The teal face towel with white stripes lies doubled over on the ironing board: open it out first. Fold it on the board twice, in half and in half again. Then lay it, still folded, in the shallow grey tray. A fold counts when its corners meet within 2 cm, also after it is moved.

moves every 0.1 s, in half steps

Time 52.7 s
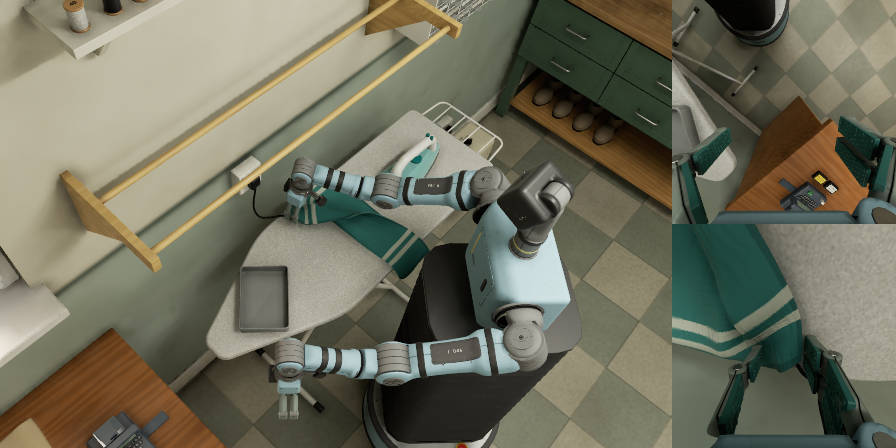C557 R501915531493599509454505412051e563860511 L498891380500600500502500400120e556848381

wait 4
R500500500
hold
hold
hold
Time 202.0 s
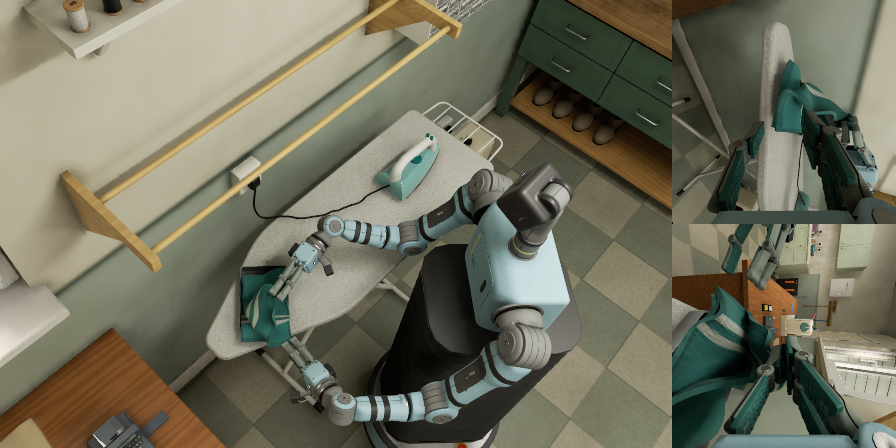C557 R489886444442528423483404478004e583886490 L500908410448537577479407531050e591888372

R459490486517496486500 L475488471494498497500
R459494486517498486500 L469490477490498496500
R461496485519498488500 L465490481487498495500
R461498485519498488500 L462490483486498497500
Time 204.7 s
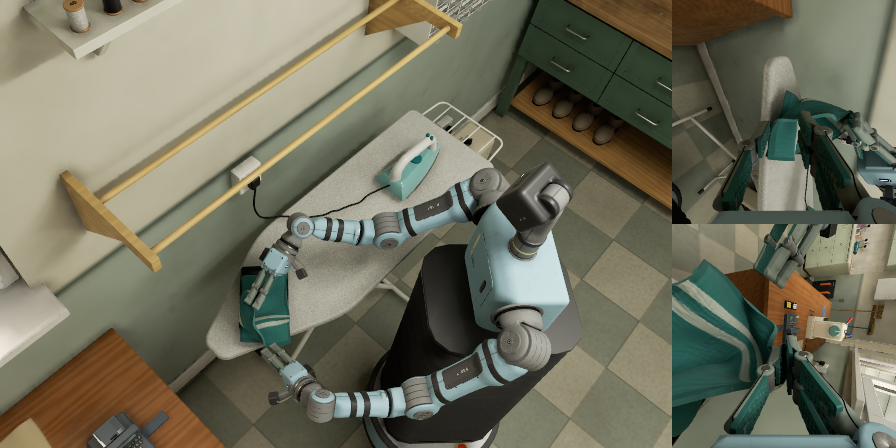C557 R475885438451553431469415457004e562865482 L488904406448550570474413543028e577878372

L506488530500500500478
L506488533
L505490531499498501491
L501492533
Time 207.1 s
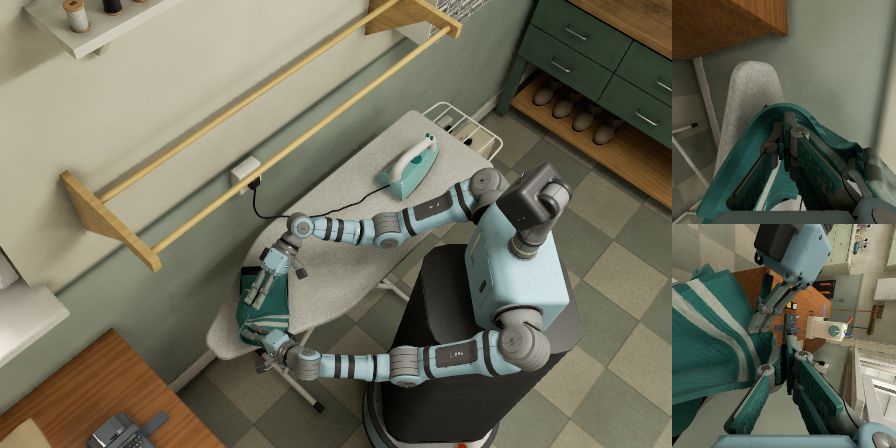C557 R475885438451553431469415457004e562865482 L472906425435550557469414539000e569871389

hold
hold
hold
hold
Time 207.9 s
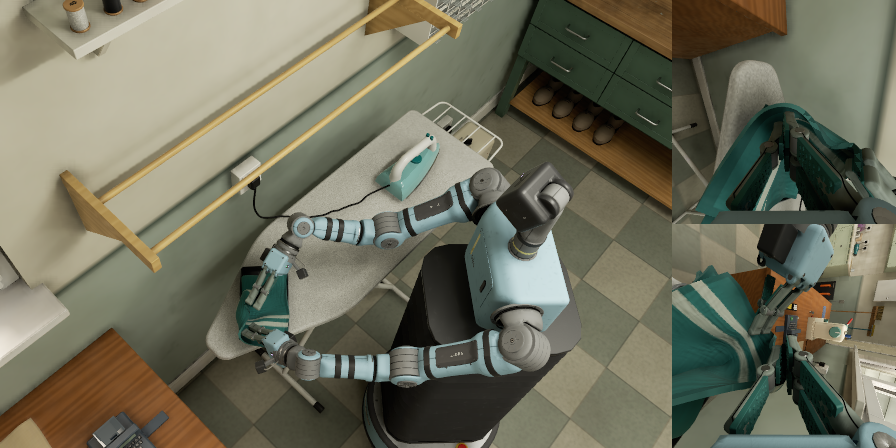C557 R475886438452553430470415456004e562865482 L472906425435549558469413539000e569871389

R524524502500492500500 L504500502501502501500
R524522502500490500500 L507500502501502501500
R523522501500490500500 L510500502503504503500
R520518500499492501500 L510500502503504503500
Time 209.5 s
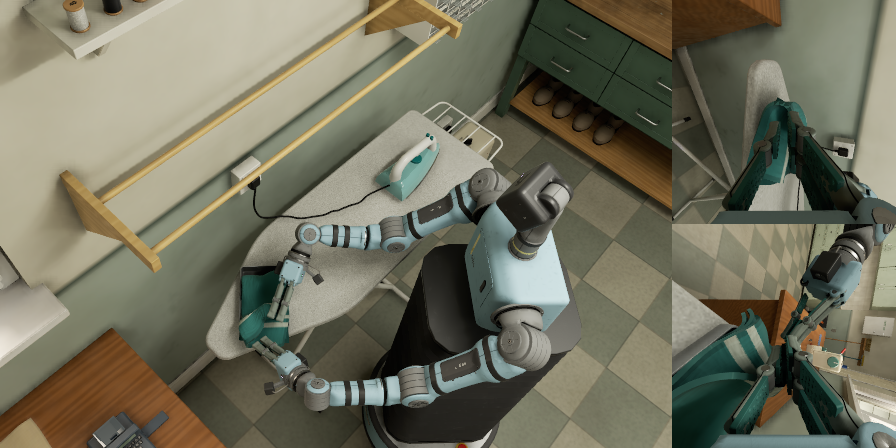C557 R490899435467549419482413454004e568873484 L481906413440541569477409534005e575878378

R513508490497494500500 L515500466501506499500
R512508489 L515502466501508499509
R512508489500494500500 L515502469501508499500
R512508489500496500500 L513502473503508497512
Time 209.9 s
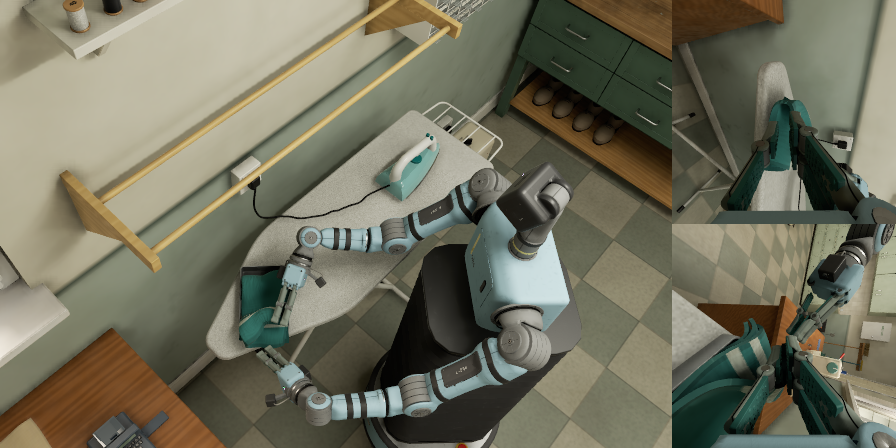C557 R492901433470549418483413454004e569874484 L484907407444540572478409534015e576877373

R512510489499496501500 L518504478
R510510488499496501500 L519504482500502500517
R510510488 L519504485
R510510488499496499500 L517504486500500500517
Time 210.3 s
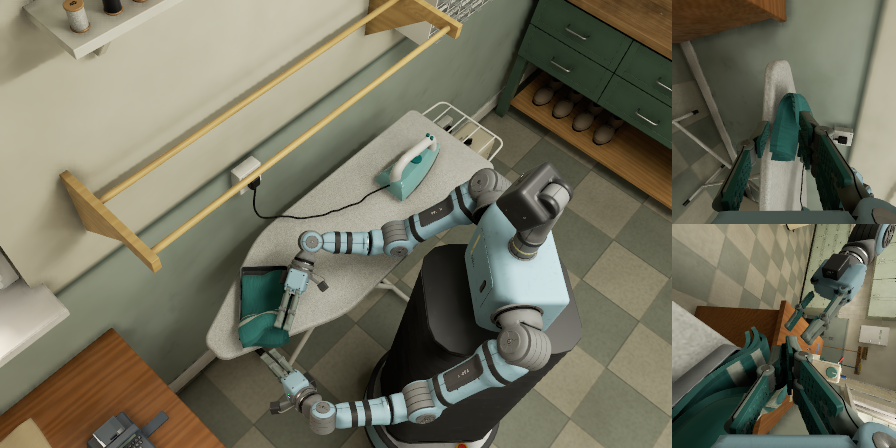C557 R494903430472548417485412455004e570875482 L488908403445541573478409534040e578879369

R510510488497496500500 L517506486
R509510489 L516506488
R504506493 L510504493
hold
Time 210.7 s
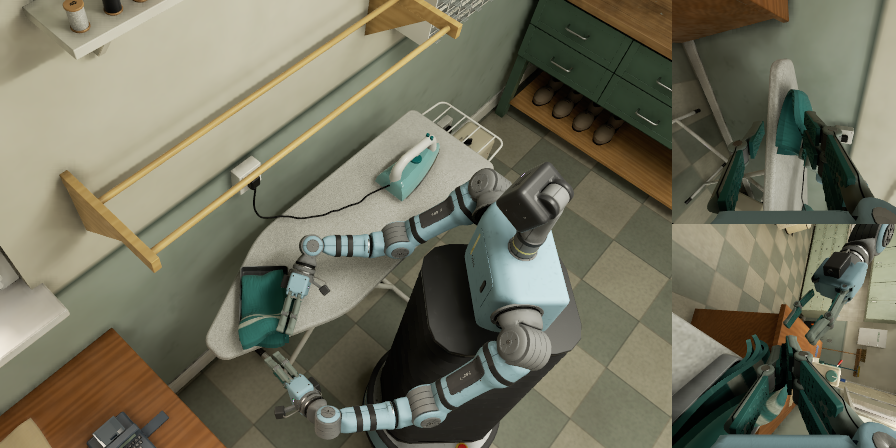C557 R496905428473547416485412456004e571876481 L490909401445540573478409534050e581881367

hold
hold
R503498503 L497502514499498499506
R504494507 L491506528499496499512
R507492510 L489508538499494499500
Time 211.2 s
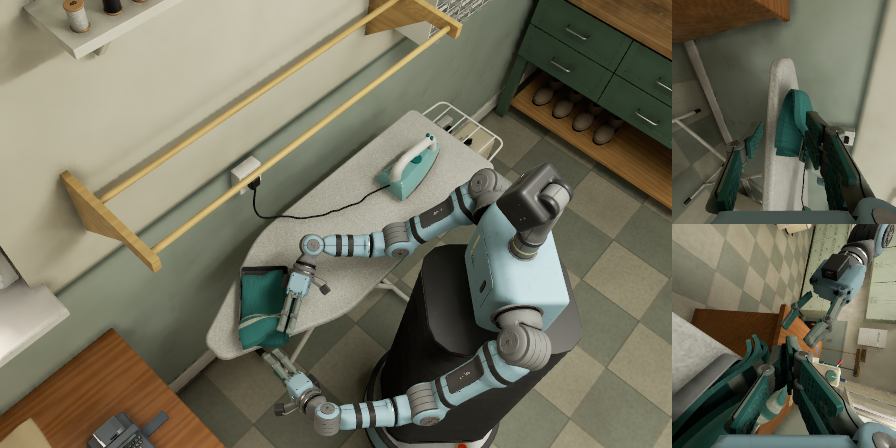C557 R496904428473547416485412456004e571876482 L490909402445541572477409534054e581881370

R505494511500498500500 L489506538497492500508
R504494510 L491506537497492500500
R504492507 L489506535499492499506
R506492506 L489506532499492499500
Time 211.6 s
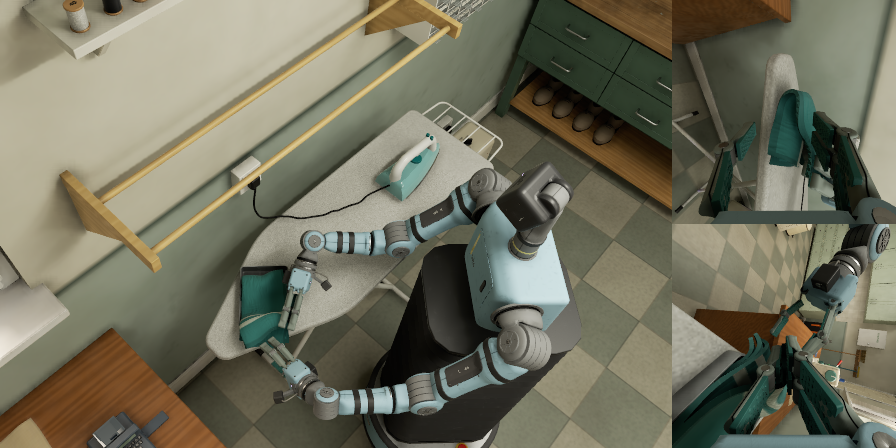C557 R497903431473547416486412455004e572877483 L487911411441543569474410534075e581882376

R505492509 L491506531496494498500
R505492509 L491504528497496500500
R505494509 L491502525
L494500522
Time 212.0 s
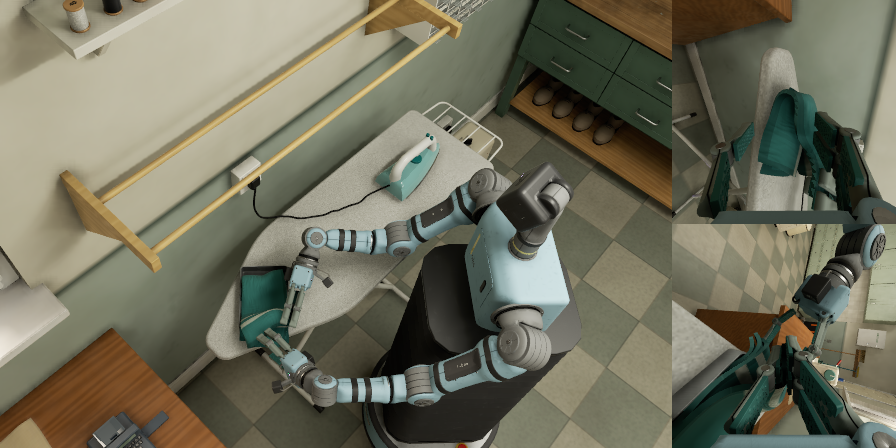C557 R498901432473547416486412455004e573878484 L485912417439544566473410535075e580882381

L494500520500500500503
L492500518
R500498500501500501500 L492500518
L492500518
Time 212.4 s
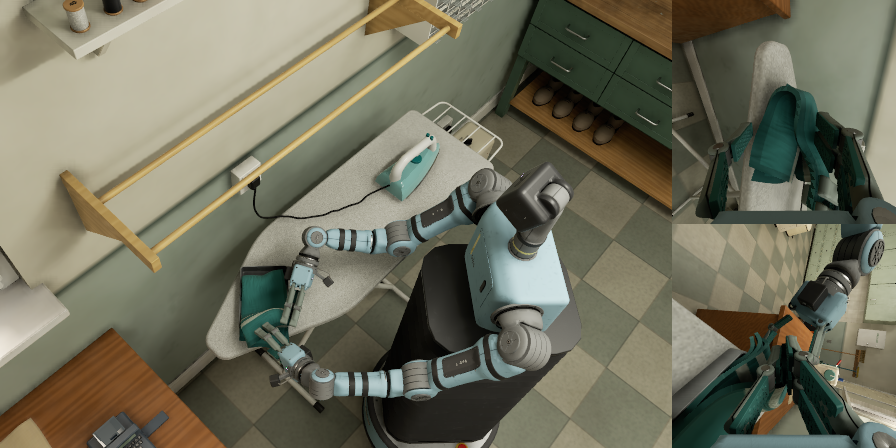C557 R498901433473547416486412455004e573878484 L483912421439544566473410535078e578880384

L495500518500500500490
L497494508
L503490494500500500490
L505486485500500500490
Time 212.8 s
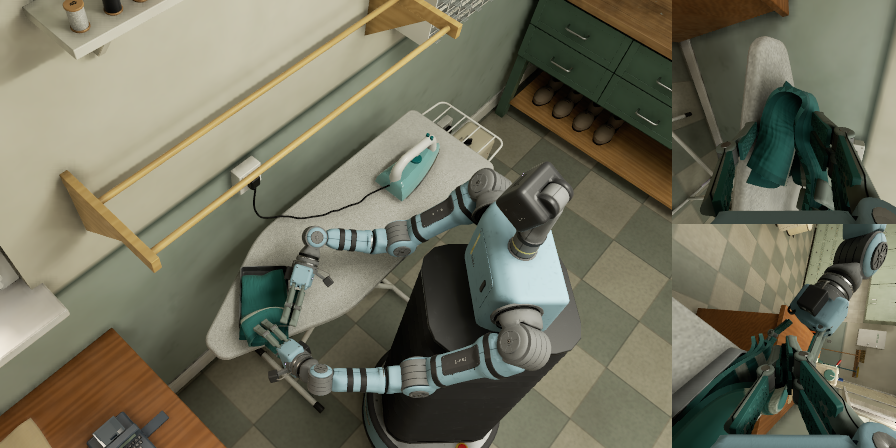C557 R498901433473547416486412455004e573878484 L483911423439544566473410535068e578880385

L508486482500500500490
L508488482500500500490
L509490480500500500468
L506494483
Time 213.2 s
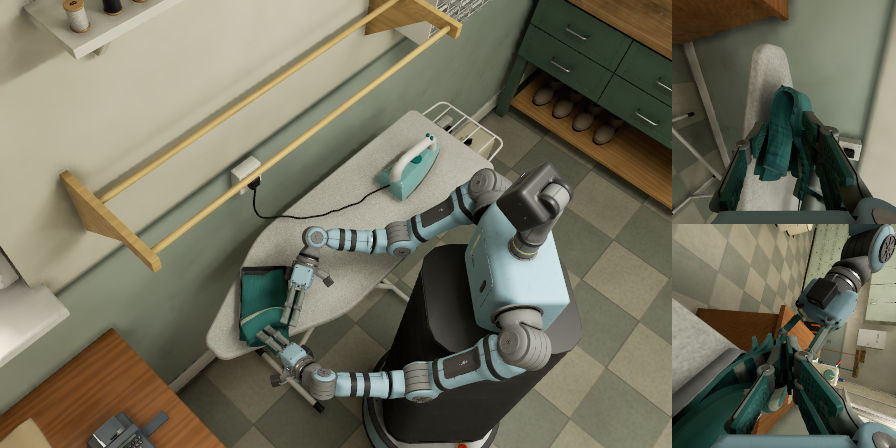C557 R498901433473547416486412455004e573878484 L484909419439544566473410535038e579881382

L505498485500500500473
L503504489
L503508492500500500491
L503510494500500500488
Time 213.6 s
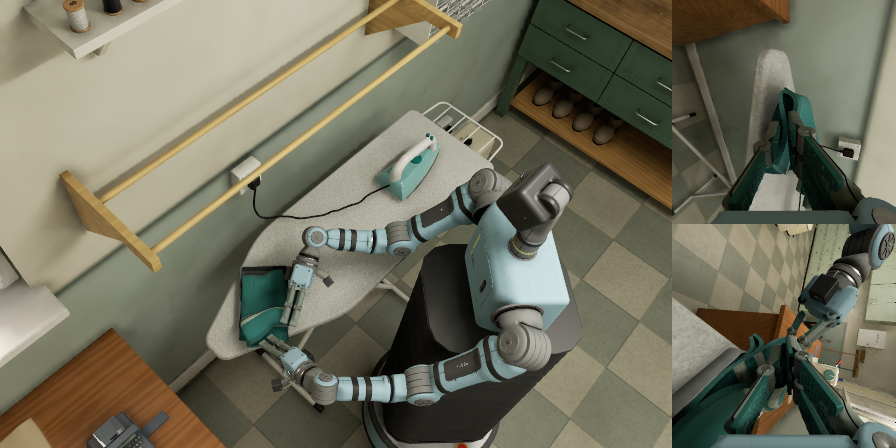C557 R498901433473547416486412455004e573878484 L485909416439544566473410535009e580882381

L503510497
hold
L501500499
L500496500
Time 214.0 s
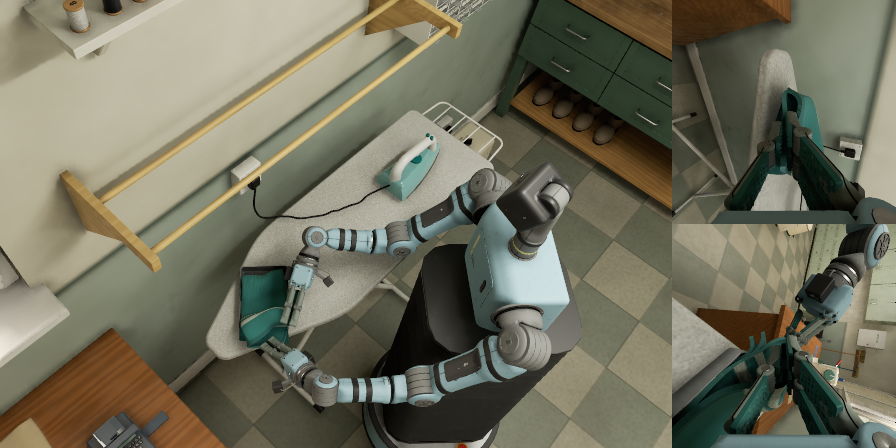C557 R498901433473547416486412455004e573878484 L485910416439544566473410535003e580882380

hold
hold
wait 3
R498496504 L503496503500502500500
R496492510500502500500 L503492506501502501500
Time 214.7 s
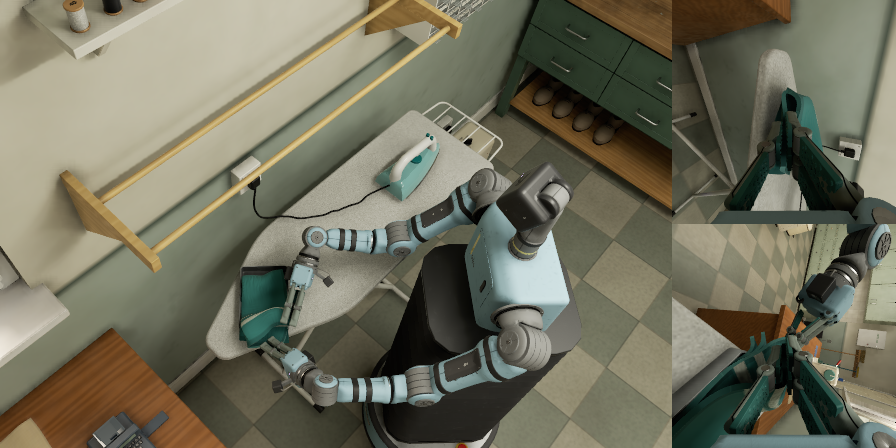C557 R498901433473547416486412455004e573878484 L485910416439544566473410535003e580882380

R495490513501502499500 L504488507501504501500
R495490513501502499500 L505488509501504501500
R494490511 L505490509501504501500
R494490511500502500500 L504492510503504500500
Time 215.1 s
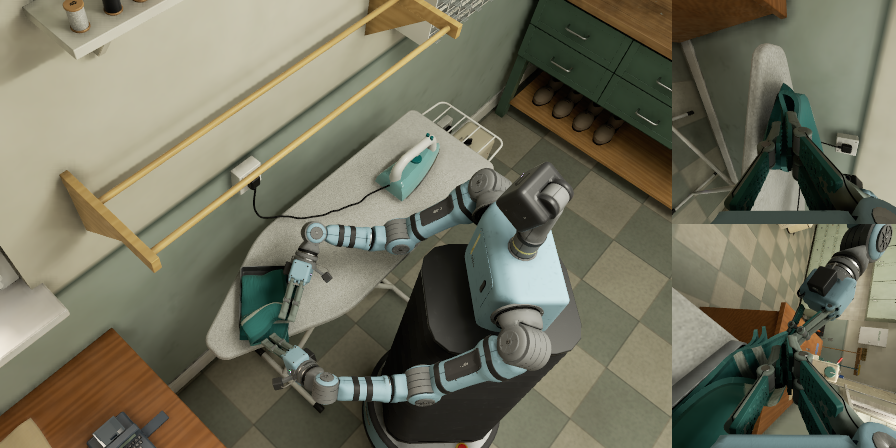C557 R497899435472548417485412454004e572877486 L486908418441543568474410534003e581882381

R494490511500504500500 L504494510503506500500
R494490511501504499500 L504496513501506501500
R494492511501504499500 L504498513501506501500
R491492511501504499500 L504498513501506501500
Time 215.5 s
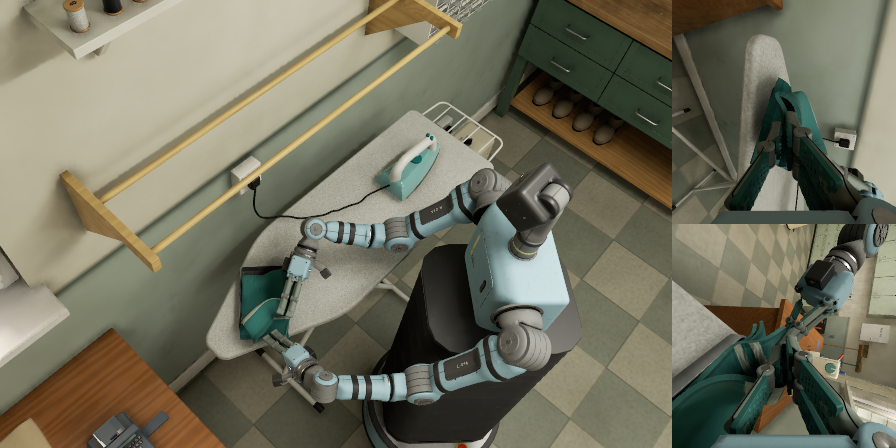C557 R495897438471549418483413454004e572877487 L487907420443542571476409534003e580882381

R490492512503504500500 L505496511501506501500
R491494511503504500500 L505496511501506501500
R494496506 L503498509
R499498501500502500500
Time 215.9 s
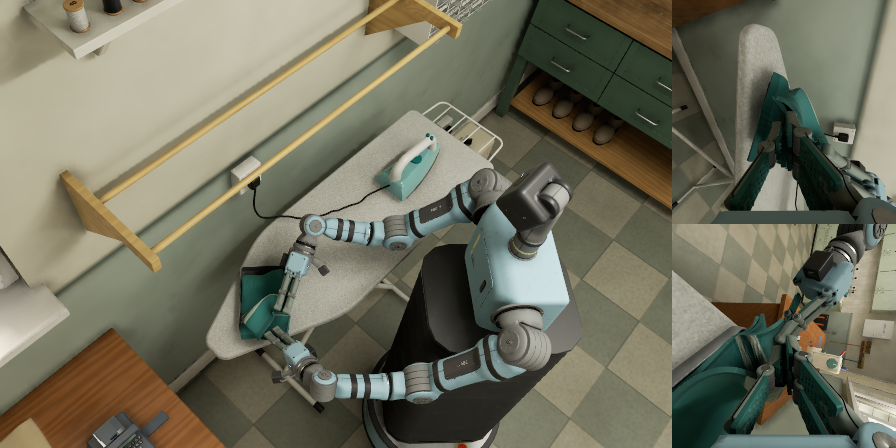C557 R493896440469550419482413454004e571876488 L488907422445541573478409534003e579881382

hold
hold
L503506503
L503510506499500501511
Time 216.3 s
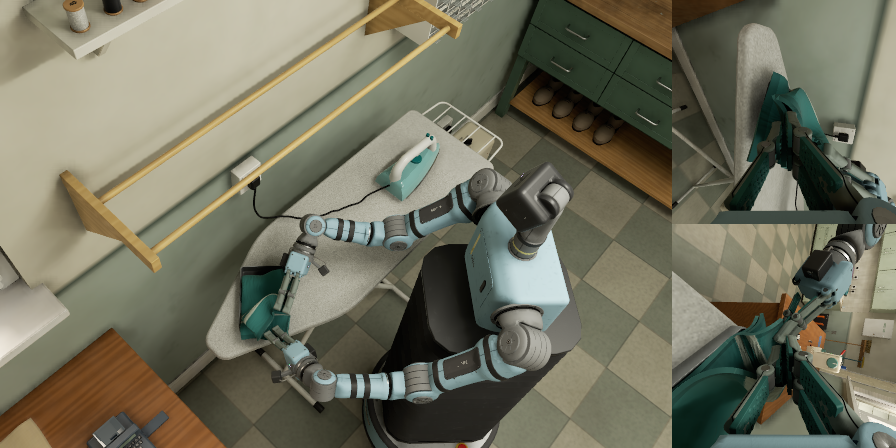C557 R493896440468550419482413454004e571876488 L488907423445541573478409534003e579881382

L503508506
L501500504499500501523
L500500500
L500506494500500500513
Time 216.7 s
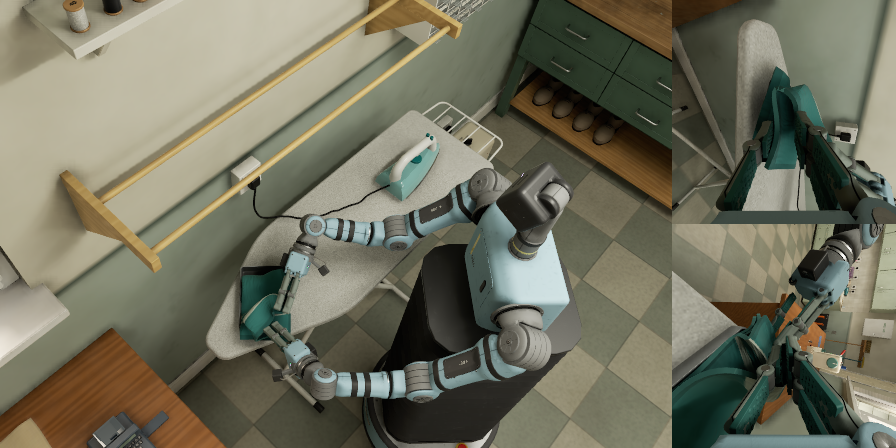C557 R493896440468550419482413454004e571876488 L488908424445541573478409535027e580882383

L500510489
L500510486500500500509
L502508482
L503508475
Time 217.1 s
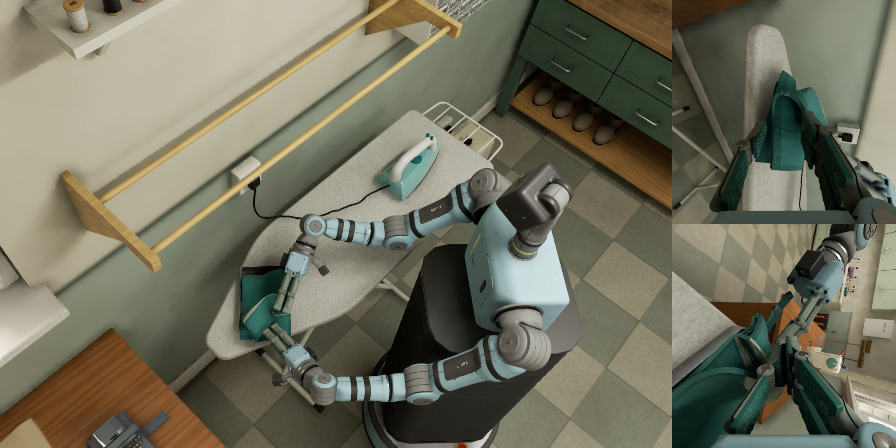C557 R493896440468550419482413454004e571876488 L488910421445541573478409535044e580882381

L505502470
L504496469
L502492470
L501490472500498500503
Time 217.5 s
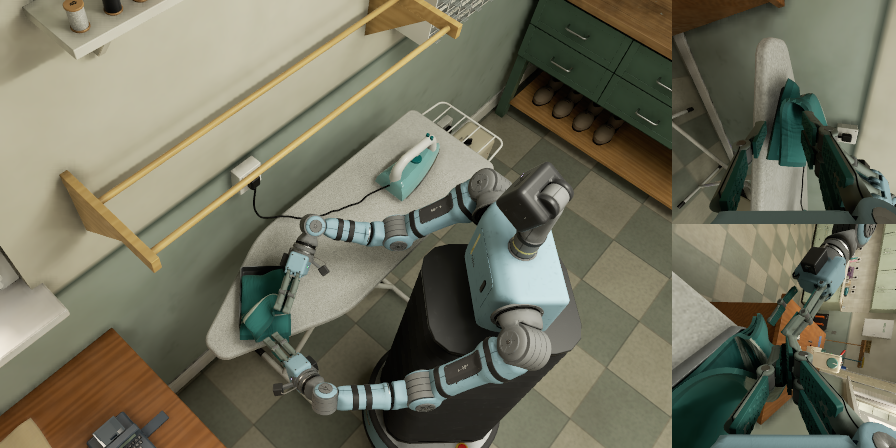C557 R493896440468550419482413454004e571876488 L489910415445541573478409535044e580882377

L498486474497492500500
L496484476493486498506
L495482477492482497500
L493480479492482497500
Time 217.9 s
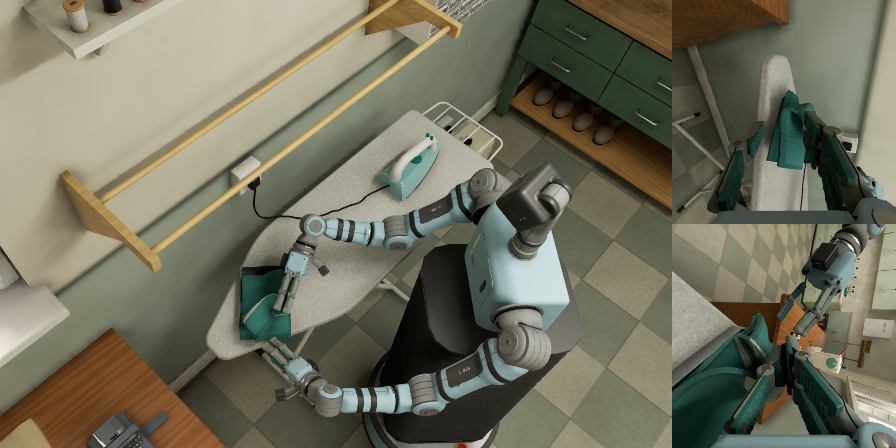C557 R493896440468550419482413454004e571876488 L488907410441544568475410536050e583883375

L496488487
L497494494497496500500
hold
hold
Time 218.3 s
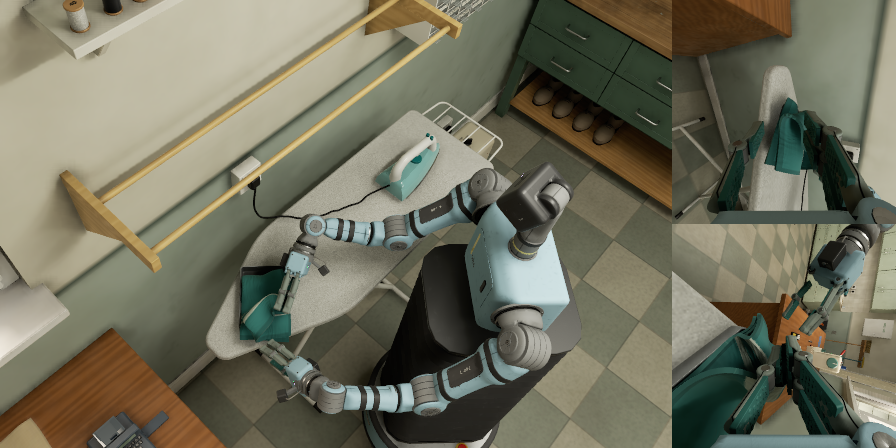C557 R493896440468550419482413454004e571876488 L487905407437546562472412537050e583884375

L497496517501504499497
L491490531503510497494
L488488536502512496500
L489488535502512496500
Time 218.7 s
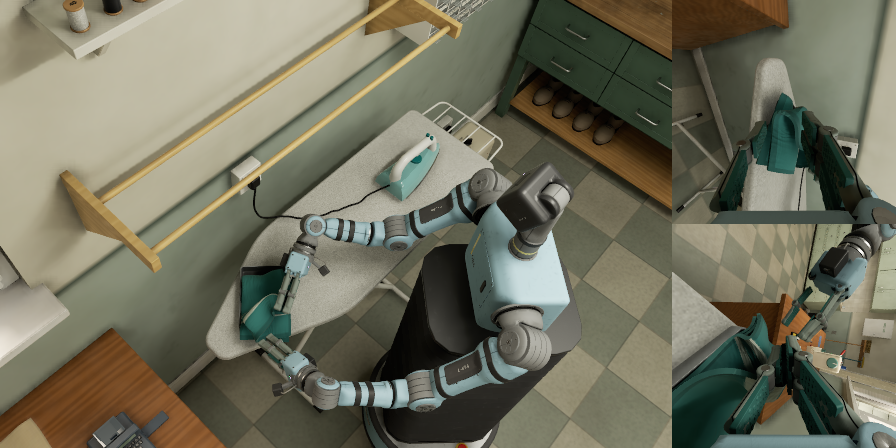C557 R493896440468550419482413454004e571876488 L486903412441547566472412538044e579881377

L491490534502510496500
L491490531503508497497
L491492528
L491494525500502500500
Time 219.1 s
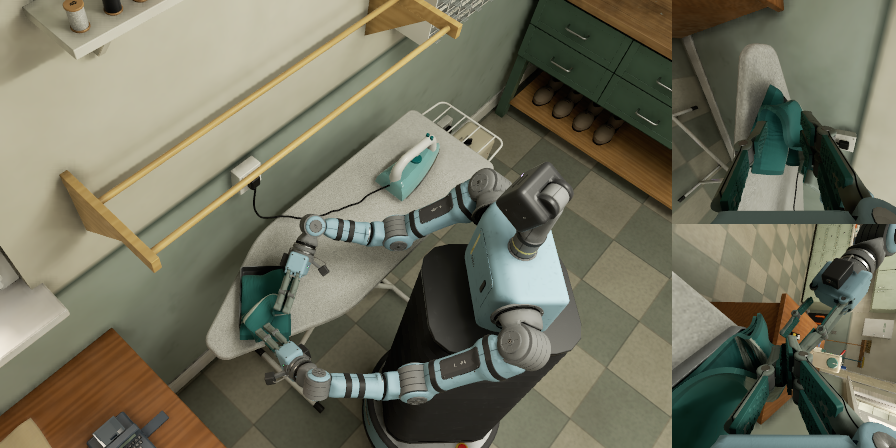C557 R493896440468550419482413454004e571876488 L484902418446547570473412538041e575877381

L491498525
L490498524
L490498524
L491498520500500500486
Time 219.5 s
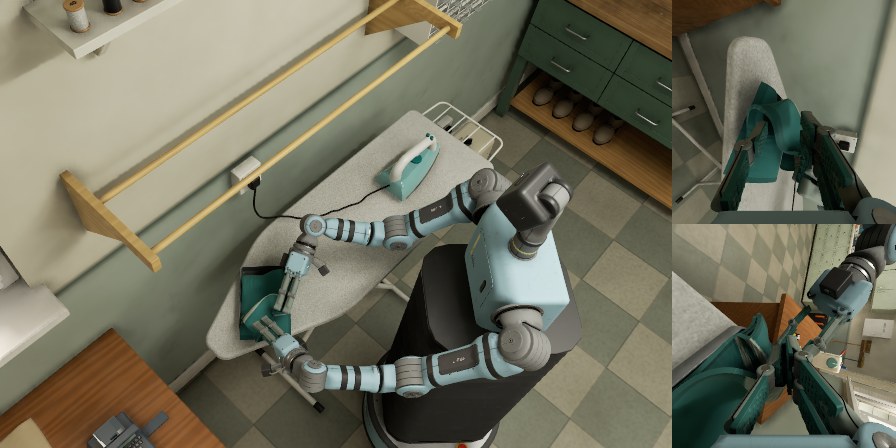C557 R493896440468550419482413454004e571876488 L481901424446547570473412538041e572875384

L497500511
L501504499500498500472
L503506494
L503508494500500500488
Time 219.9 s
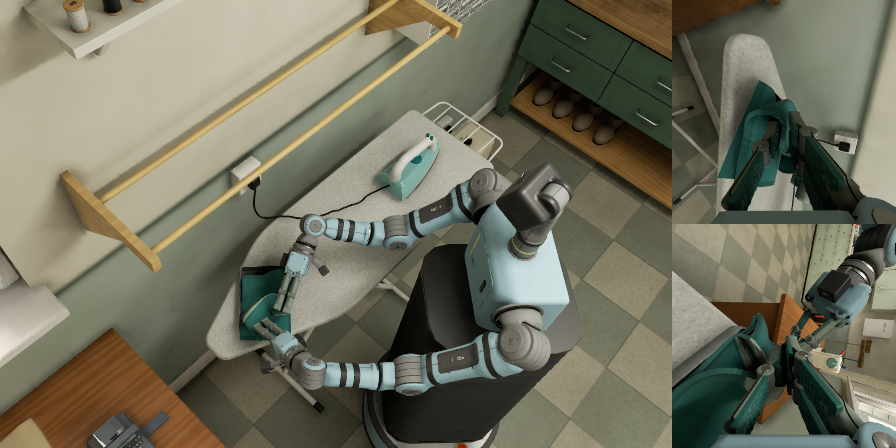C557 R493896440468550419482413454004e571876488 L481902425446547570473412538013e572875385

L503508494
L503506494
hold
L500500500
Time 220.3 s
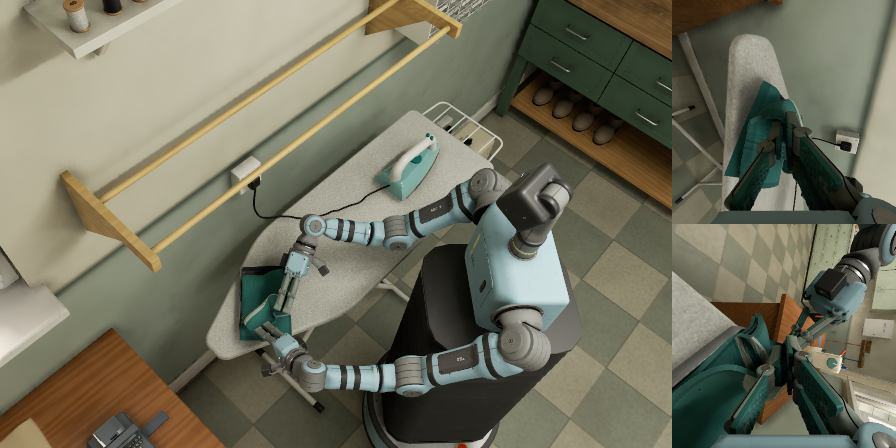C557 R493896440468550419481413454004e571876488 L482903424446547570473412538003e573875384

hold
hold
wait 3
R502502496 L494500500499496501500
R500504492500498500500 L492500500499494501500
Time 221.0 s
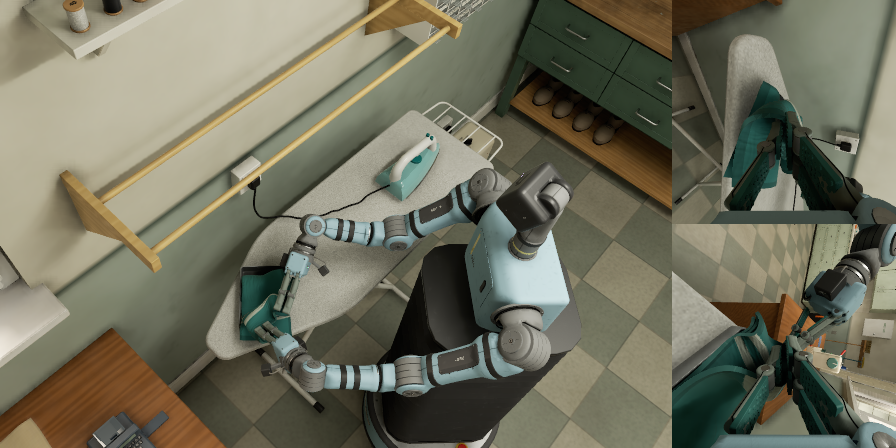C557 R493896439468550419482413454004e571876487 L481903424446547570473412538003e572875384

R500506489 L489502500496492501500
R500504489499498501500 L489502500496492501500
R500504489 L489502500497492503500
R500504489499498501500 L489504500499492501500
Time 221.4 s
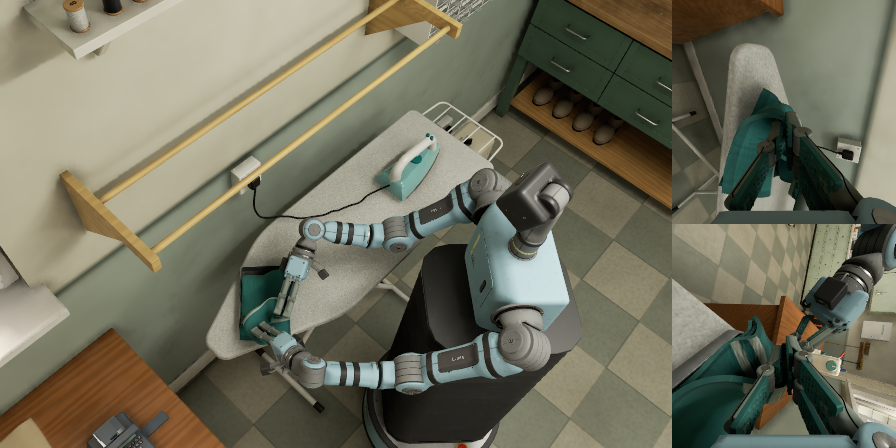C557 R493897437470549418483413454004e571876486 L479904424442548566472412539003e572875386

R500506489 L489504500499492501500
R500506489500498500500 L490504501496492501500
R502506490500498500500 L490506501496494501500
R502506490499498501500 L489506500497494500500
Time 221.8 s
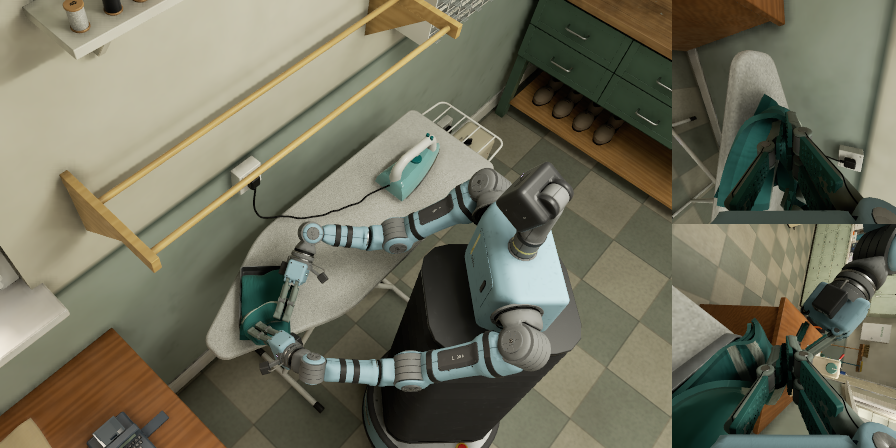C557 R493899435471549418483413454004e570875485 L477904424438548562471413539003e572874387

R502506490499498501500 L490506498497494500500
R500506492499496501500 L490508498497494500500
R500508492 L489508500497494503500
R502508490 L489508500497492503500
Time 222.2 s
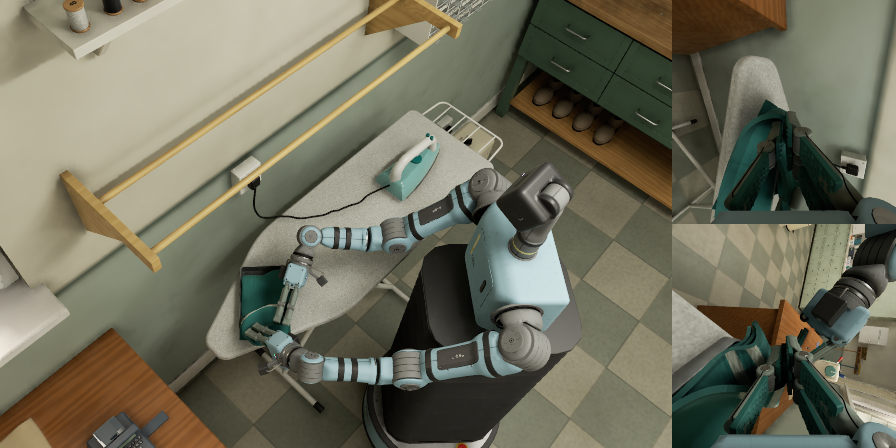C557 R493901433472548417485412455004e569874484 L475906424436549560470413539003e571873388

R503506492500498500500 L490508501497492500500
R503506492 L490508501497492500500
R503504494499498501500
hold
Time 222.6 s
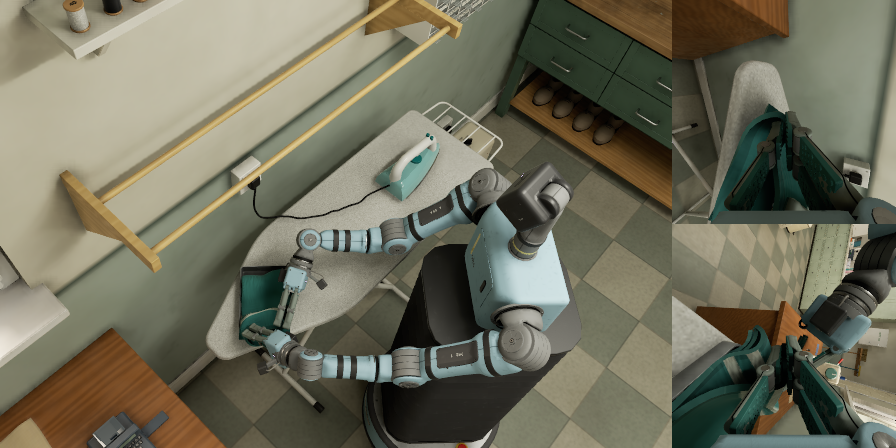C557 R493902431473548416485412455004e569874483 L473907424434549557468413538003e571873389

hold
hold
hold
hold
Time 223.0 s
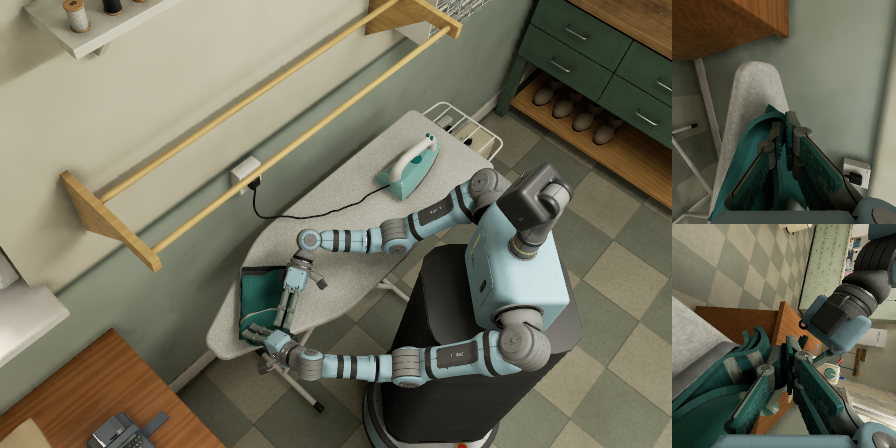C557 R494902431473547416486412455004e569874483 L473907424434549556468413538003e571873389

R501498499 L500504500500500503500
L500504500501502504511
R502498496499498499500 L499498499501502504500
L496492501501500504512
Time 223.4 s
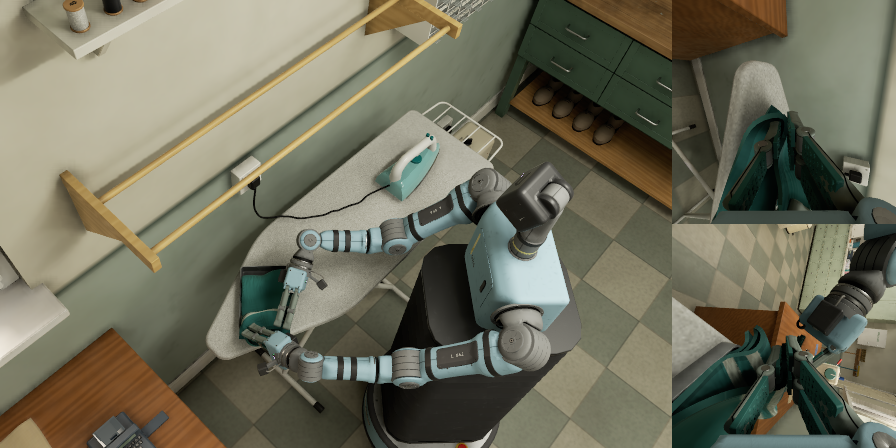C557 R494902431473547416486412455004e569874483 L473907424434548558470413538013e571873388

R503502494 L496492501501500504500
R506504494 L496496501
R506504494 L497498500
R506504494
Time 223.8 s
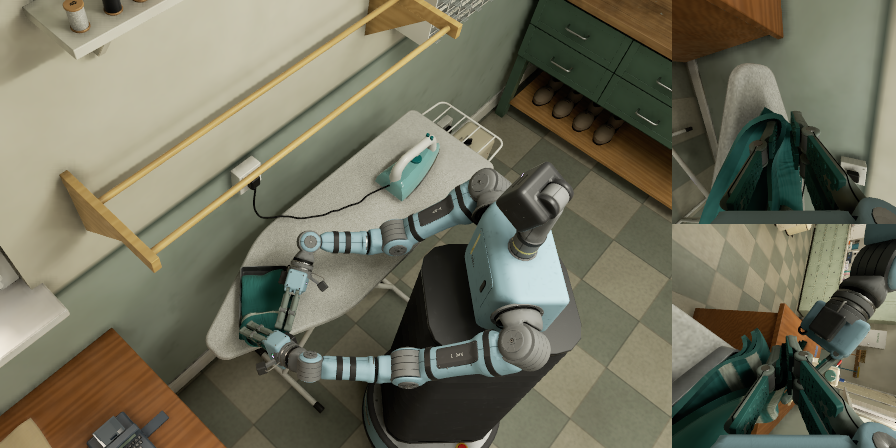C557 R494903429474547416486412455004e570874482 L472906424433546558472412538016e570872388

R504504496 L497500500
R503504497 L497500500500502500484
L499506499
L502512496
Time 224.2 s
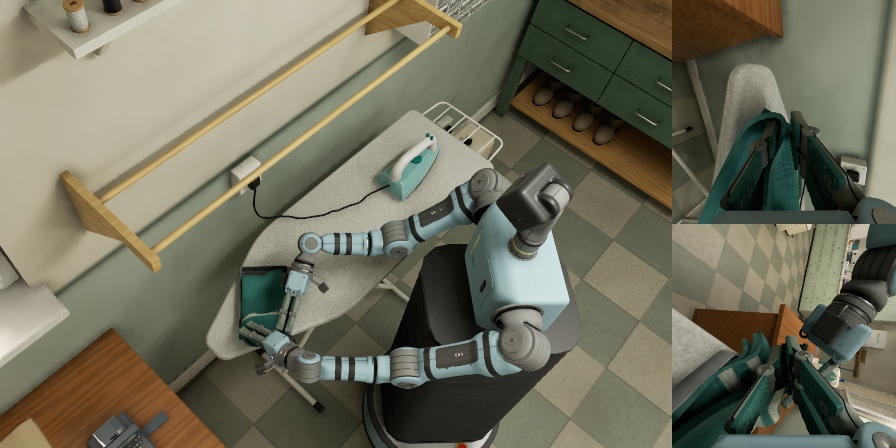C557 R495903429474547416486412455004e570875482 L471907424433546558472412538016e569871388

hold
hold
hold
hold
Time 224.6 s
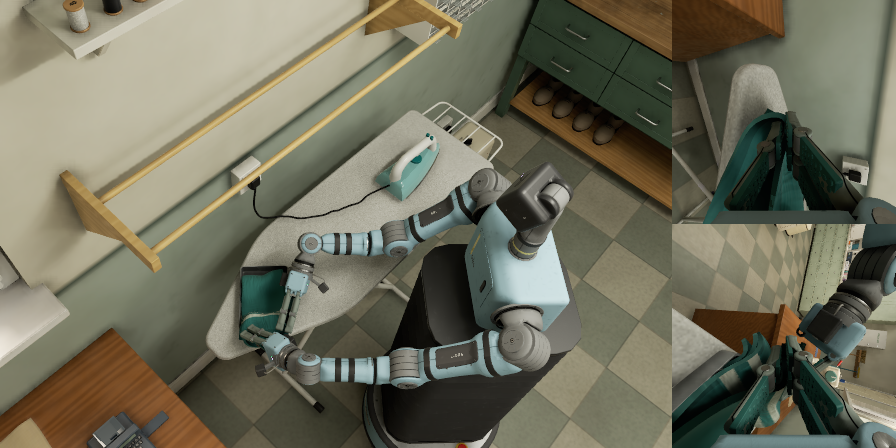C557 R495903429474547416486412455004e570875482 L472908424433546558472412538003e569871388

L500498500
hold
hold
hold
L503498500500500500510
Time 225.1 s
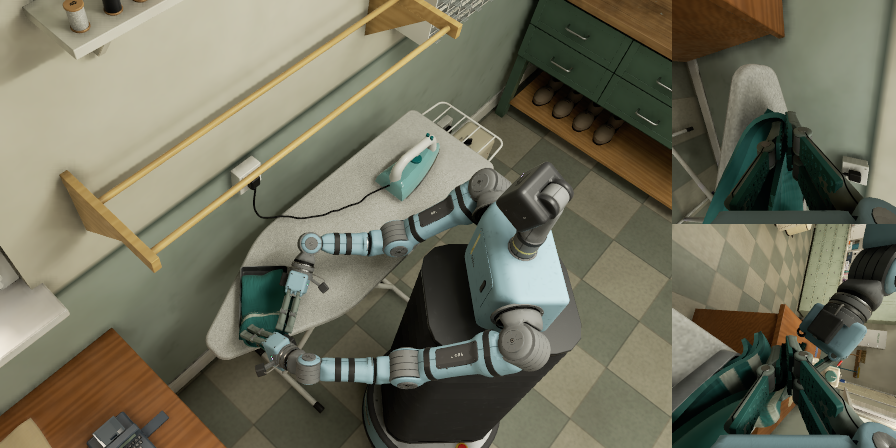C557 R495903429474547416486412455004e570875482 L472908424433546558472412538003e569871388

L503494500500500500509
L503492500500500500517
L501492499
L502494496500500500512
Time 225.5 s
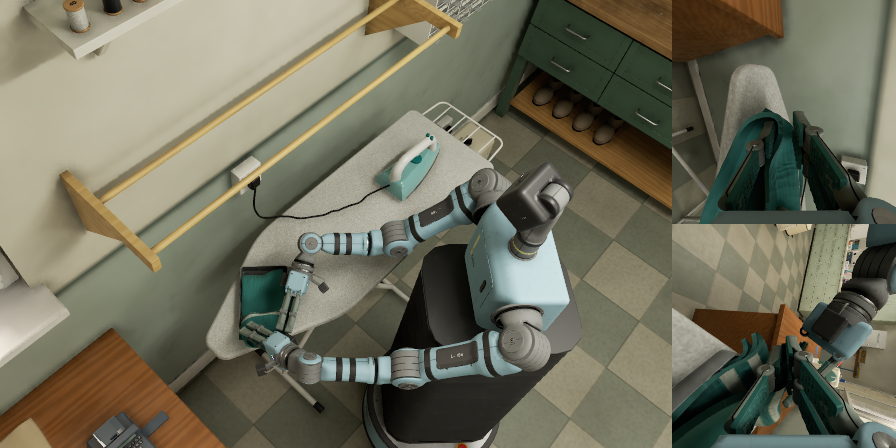C557 R495903429474547416486412455004e570875482 L472906423433546558472412538024e570872388

L502496484
L505498473501500501503
L508498465
L509496466500500500509
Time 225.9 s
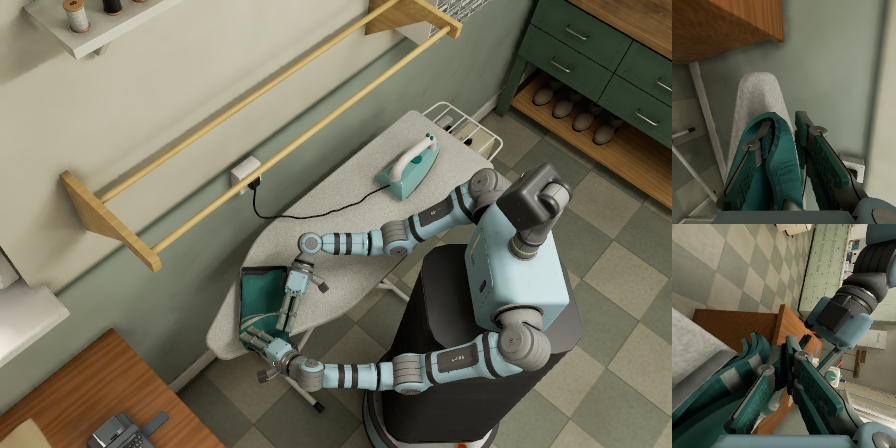C557 R495903429474547416486412455004e570875482 L473906418433546558473412538030e571874385

R503496503 L512498466500504500500
R506494506 L518500469501508499515
R507494507 L525502471503514497500
R507494507 L530504477503516494518
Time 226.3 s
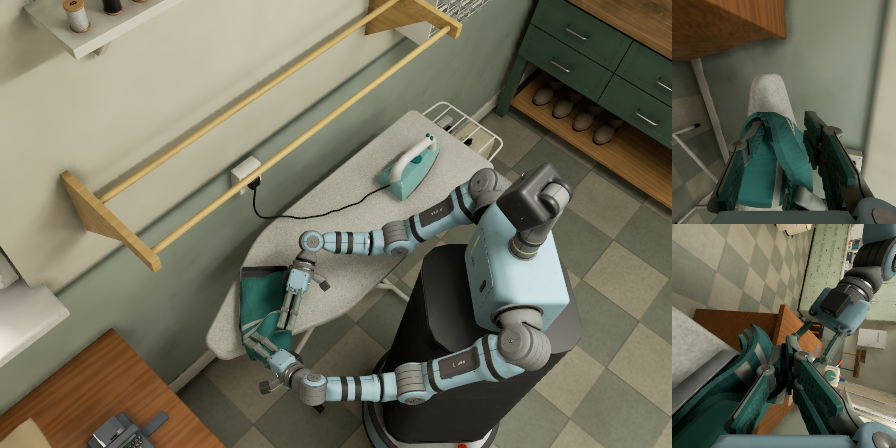C557 R496902430474547416486412455004e571876482 L477906412438546563474412539053e573875379

R507494507 L533508482502514496500
R507496507 L533512491503510497517
R507496507 L534516504501506499500
R507494507 L531514509
